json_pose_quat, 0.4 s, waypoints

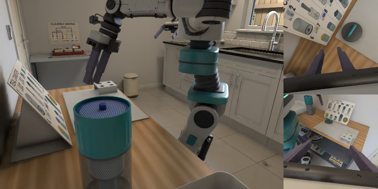R 314 -262 336, 19 85 -48, 97 -24 -4, 128. L 346 562 234, 32 21 -92, -2 -97 -23, 44. Camera -69 1130 429, 34 -87 -34, -93 -37 1
{"right": {"position": [0.314, -0.262, 0.336], "rotation": [0.327, -0.686, -0.521, -0.389], "gripper": 0.128}, "left": {"position": [0.346, 0.562, 0.234], "rotation": [0.112, -0.981, 0.029, -0.158], "gripper": 0.044}}

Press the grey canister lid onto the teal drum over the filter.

{"right": {"position": [0.314, -0.261, 0.336]}, "left": {"position": [0.398, 0.497, 0.161], "rotation": [0.104, -0.951, 0.249, -0.152]}}
